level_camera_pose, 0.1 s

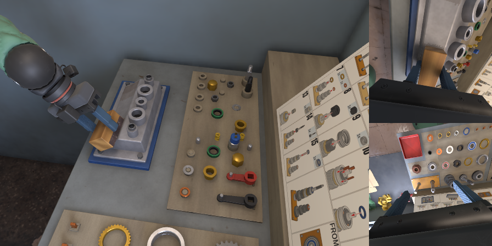R -90 200 -211, 0 100 0, 6 0 100, 110. L -180 538 442, 57 82 -8, 81 -57 -12, 43. Base. Camera 601, 2 76 65, 100 -2 0
R478550197500600500506500600110 L455634361557582492581443488043 B500500500

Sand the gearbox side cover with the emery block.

R477550197500600500506500600110 L457635370557582492581443488033
